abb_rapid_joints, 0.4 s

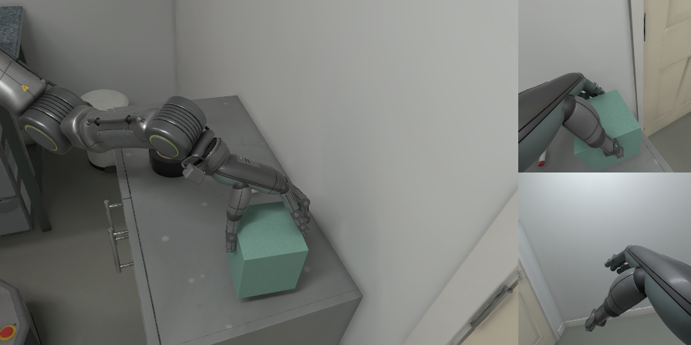R joints -11 36 120 -29 -42 115, 581 -512 155, 89 14 -44, 35 -83 44, 114, tips 18 -13 147, 25 124 148, 5 125 149, -15 125 145, -33 123 122. L joints 44 17 75 -2 -71 51, 881 327 153, 34 -17 -93, -77 -61 -17, 113, tips 18 12 147, 25 -121 149, 4 -117 149, -15 -117 145, -34 -125 121. Torso joints 760. Camera 995 -116 689, -24 72 -65, 91 40 11
T_ROB_R: MoveAbsJ [-10.7,36.3,119.8,-28.9,-41.6,115.1], vmax, fine, tool0;
T_ROB_R: g_MoveTo 114.2;
T_ROB_R: Set_thumb [17.7,-12.6,147.0];
T_ROB_R: Set_index [25.1,124.1,148.4];
T_ROB_R: Set_middle [4.7,124.6,149.1];
T_ROB_R: Set_ring [-14.9,125.1,144.7];
T_ROB_R: Set_little [-33.4,122.9,122.4];
T_ROB_L: MoveAbsJ [43.7,16.9,74.8,-2.4,-70.8,51.0], vmax, fine, tool0;
T_ROB_L: g_MoveTo 113.5;
T_ROB_L: Set_thumb [18.0,12.1,146.8];
T_ROB_L: Set_index [25.0,-121.5,149.3];
T_ROB_L: Set_middle [4.2,-116.9,149.4];
T_ROB_L: Set_ring [-14.7,-116.6,144.7];
T_ROB_L: Set_little [-33.6,-124.6,120.8];
Set_torso [759.6];

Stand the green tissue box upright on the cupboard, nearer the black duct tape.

T_ROB_R: MoveAbsJ [-10.7,36.3,119.9,-28.9,-41.6,115.2], vmax, fine, tool0;
T_ROB_L: MoveAbsJ [41.4,17.6,79.3,-1.6,-73.1,50.7], vmax, fine, tool0;
T_ROB_L: g_MoveTo 98.4;
T_ROB_L: Set_thumb [17.4,-0.3,149.7];
T_ROB_L: Set_index [24.7,-115.1,150.8];
T_ROB_L: Set_middle [4.5,-111.2,149.4];
T_ROB_L: Set_ring [-14.5,-113.9,145.5];
T_ROB_L: Set_little [-33.5,-124.7,120.8];
